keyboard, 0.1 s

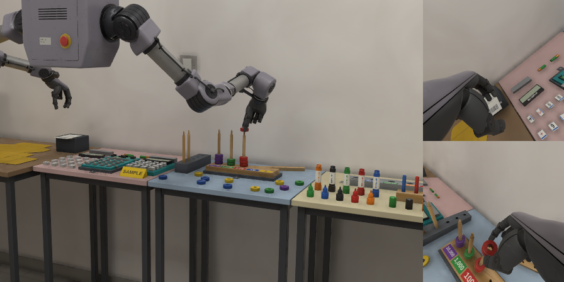R 143 333 2270, -30 96 -3, 7 5 100, 18, tips 15 24 124, 22 68 126, 5 45 64, -12 43 56, -28 41 51. L -683 283 2562, 0 100 0, -47 0 -88, 48, tips 15 -15 124, 23 -78 125, 5 -78 125, -11 -40 66, -27 -38 59. Base. Camera 526, 0 17 99, 100 -1 0

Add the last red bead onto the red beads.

R> a1 f11 x15 L> x1
